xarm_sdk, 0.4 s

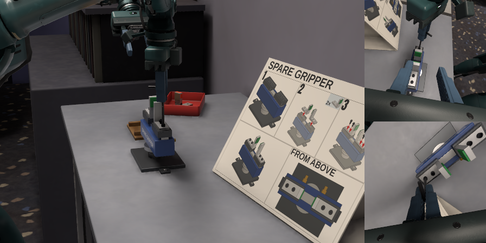R 450 12 186, 1 0 -100, 47 88 0, 5. L 435 174 265, 0 -82 -58, -100 1 -1, 42. Base. Camera 144 -1207 541, 27 91 -31, 96 -28 0
right.set_servo_cartesian([450.1, 12.3, 186.0, 179.9, 0.4, 152.0])
right.set_gripper_position(36)
left.set_servo_cartesian([435.0, 174.0, 265.1, -179.4, -54.7, -90.9])
left.set_gripper_position(328)
base.move(0.0, 0.0, 0.0)

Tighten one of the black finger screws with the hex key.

right.set_servo_cartesian([452.0, 12.9, 185.0, 179.8, 0.2, 109.9])
right.set_gripper_position(0)
left.set_servo_cartesian([435.4, 174.2, 264.6, -179.5, -54.7, -90.9])
